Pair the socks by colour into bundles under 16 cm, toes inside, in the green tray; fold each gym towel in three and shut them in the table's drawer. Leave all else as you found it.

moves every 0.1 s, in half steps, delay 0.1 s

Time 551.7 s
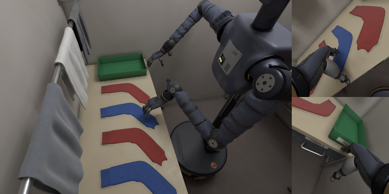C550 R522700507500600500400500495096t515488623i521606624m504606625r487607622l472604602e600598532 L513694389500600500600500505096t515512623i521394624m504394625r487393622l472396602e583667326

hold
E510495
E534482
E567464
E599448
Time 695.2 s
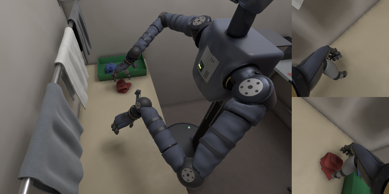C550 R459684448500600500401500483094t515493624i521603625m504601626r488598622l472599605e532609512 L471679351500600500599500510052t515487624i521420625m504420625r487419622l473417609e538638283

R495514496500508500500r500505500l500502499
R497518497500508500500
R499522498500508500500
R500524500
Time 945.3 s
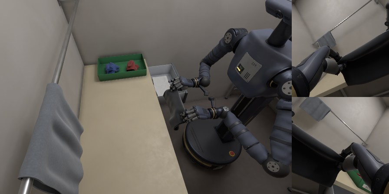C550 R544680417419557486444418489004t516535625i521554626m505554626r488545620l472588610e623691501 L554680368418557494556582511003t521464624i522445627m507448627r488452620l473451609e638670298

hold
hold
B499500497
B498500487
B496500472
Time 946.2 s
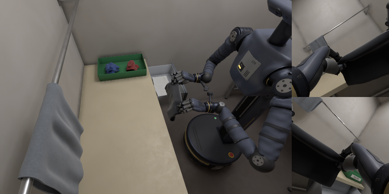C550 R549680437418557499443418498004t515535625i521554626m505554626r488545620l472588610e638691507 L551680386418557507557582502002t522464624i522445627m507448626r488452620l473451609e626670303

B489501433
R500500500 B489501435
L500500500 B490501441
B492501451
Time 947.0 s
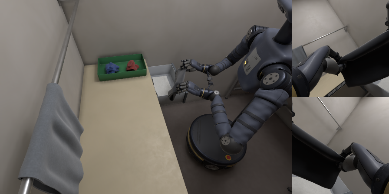C550 R568680471421557523445418515004t515535625i521554626m505554626r488545620l472588610e677691511 L555680422424557531555582485002t522464624i522445626m507449626r488452620l473451609e600670322

hold
hold
L500500500
hold
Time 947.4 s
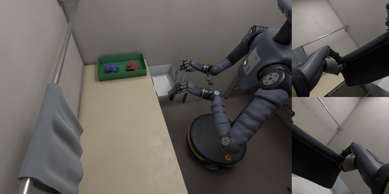C550 R568680471421557524445418515004t514535625i520554626m505554626r488545620l472588610e677691511 L555680422424557531555582485002t522464624i522445626m507449626r488452620l473451609e600670322

hold
hold
R495500504 L499500504500498500500
R490500509499496498500 L496500509
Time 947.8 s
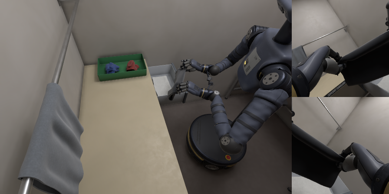C550 R568680471421557524445418515004t514535625i520554626m505554626r488545620l472588610e677691511 L555680422424557531555582485002t522464624i522445626m507449626r488452620l473451609e600670322

R481500520499494498500 L490502517499494498500
R472502526499492498500 L487502527501490496500
R464504533499488496500 L484500533501490496500
R461502538500486494500 L481502536499488496500
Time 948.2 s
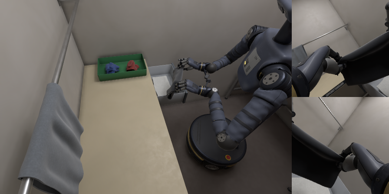C550 R563681475421558519443419512004t514535625i520554626m505554626r488545620l472588610e675689515 L552681427423558527557581488002t522464624i522445626m507449626r488452620l473451609e598673328

R459500538501486496500 L482502538499486496500
R459502538499488496500e477466546 L482502538500488494500
R459502538499488496500 L481502536500488494500
R458504537501486496500 L481502536501486496500e488512561
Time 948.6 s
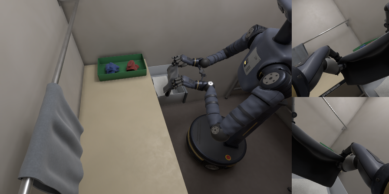C550 R553681484422561511439421506004t515535625i520554626m505554626r488545620l472588610e670682525 L548681435423561519561579494002t522464624i522445626m507449626r488452620l473451609e596679341

R458504537498486494500 L482502538501486496500
R459502538498486494500 L482502538499488496500
R459502538501486496500 L481502536499488496500
R459502538501488496500 L481502536501486496500
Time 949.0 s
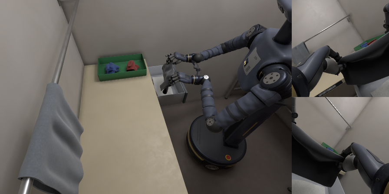C550 R544682492423564503436423500004t515535625i520554626m505554626r488544620l472588610e665675533 L543682443424564511564577500002t522464624i522445626m507449626r488452620l473451609e594681355

R458502537498488494500 L482502538501486496500
R459502538499486496500 L481502536501488496500
R459502538499486496500 L481502536500488494500
R458502537500488494500 L483502536498488494500
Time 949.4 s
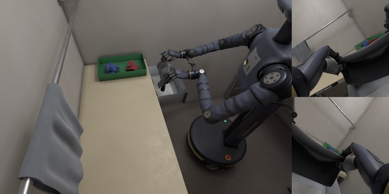C550 R534683500426567495434426493004t515535625i520554626m505554626r488544620l472588610e660669537 L539683451425566504567574507002t522464624i522445626m507449626r488452620l473451609e594682368

R464500533501488496500 L484502533499488496500e496488553
R468500528499490498500 L485502529501490498500
R478500519499494498500i499477489 L489500520501494498500
R489500511499496498500 L494500510499496498500
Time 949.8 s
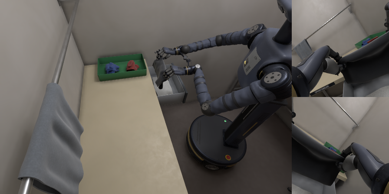C550 R527684507428569489432427488004t515535625i520554626m505554626r488544620l472588610e653662541 L536684458427569498568572512002t521464624i522445626m507449626r488452620l473451609e594680381

R495500505
hold
L500500500
hold
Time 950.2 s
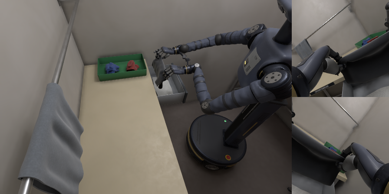C550 R526684508429569488432428487004t515535625i521554626m505554626r488544620l472588610e652660541 L535684458428569496568572513002t521464624i522445626m507449626r488452620l473451609e594680383

hold
hold
hold
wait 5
R498502499 L498502499
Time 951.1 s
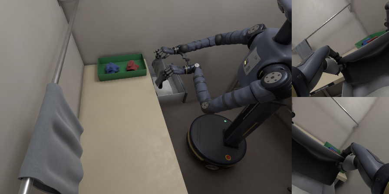C550 R526684508429569488432428487004t515535625i521554626m505554626r488544620l472588610e652660541 L535684458428569497568572513002t521464624i522445626m507449626r488452620l473451609e594680383

R494506500501500498500 L496506499
R489514497 L489514499501500498500
R484520496501500496500 L484520496503500495500
R482526495 L482526495
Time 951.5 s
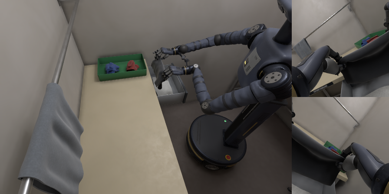C550 R524686507430570488431429487004t515535625i521554626m505554626r488544620l472588610e650660540 L533686458429570497569571513002t521464624i522445626m507449626r488452620l473451609e594680383

R481528497501500496500 L480530495501500496500
R482534497500500494500 L482532497500500494500
R482532497501500496500 L484532496500500494500
R486534496501500496500 L487534497501500496500
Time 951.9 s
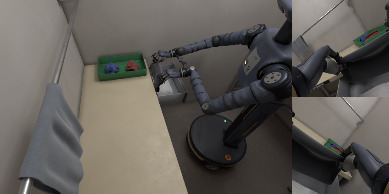C550 R520693507433573489428432486004t515535625i521553626m505554626r488544620l472588610e645662538 L529693457431573497572568513002t521464624i522445626m507449626r488452620l473451609e595680382

R489534497502500493500 L489534497503500495500
R491534498502500493500 L489534499502500493500
R491534498502500493500 L491534498502500493500e498500501
R493538498502500491500 L493536498502500493500
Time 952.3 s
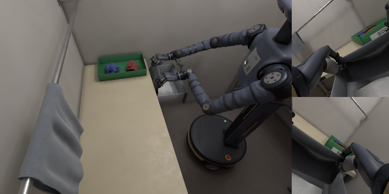C550 R517701506436576489425435485004t515535625i521553626m505553626r488544620l472588610e641663535 L527701457435576498575565514003t521465624i522446626m507449626r488452620l473451609e596681382

R493536498500500494500 L493536496502500491500
R493534498500500494500 L494536500502500491500
R498536499502500491500 L498536501502500491500
R502534501503500489500 L504534499501500489500
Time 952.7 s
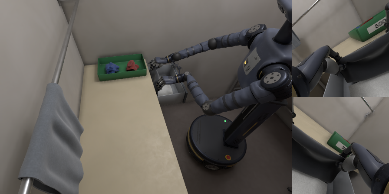C550 R516709506440580490422440485004t515535625i521553626m505553626r488544620l472588610e638664532 L525709457439579499578560515003t521465625i522446626m507449626r488452620l473451609e596682383

R511532501503500487500 L511532501503500487500
R518526503502500485500 L518528503502500485500
R526524503504500484500 L524522504502500485500
R526522505504500484500 L528520505504500484500
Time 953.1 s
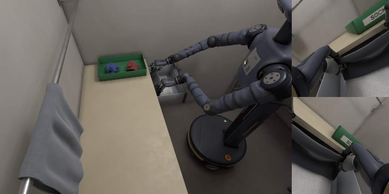C550 R519716506449586492416448484004t515535625i521553626m505553625r488544620l472588610e635660533 L528716457448585500584552516003t521465625i522446626m507449626r488452620l473451609e598683383

R528522505503500482500 L528522505504500484500
R527520507503500482500 L526522505503500482500
R526520505503500482500 L526520505503500482500e505502503
R526522505503500481500 L526522505503500481500
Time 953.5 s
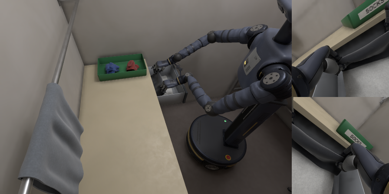C550 R525722508460591494410460483004t515535625i521553626m505553625r489544620l472588610e634653537 L535722458459591503590540517002t521465625i522446626m507449626r488452620l473451609e601685384

R526522503503500481500 L526522503503500481500
R523522502504500478500 L524522504505500480500
R523524502504500478500 L522522504504500478500
R520522505504500478500 L520524505504500478500
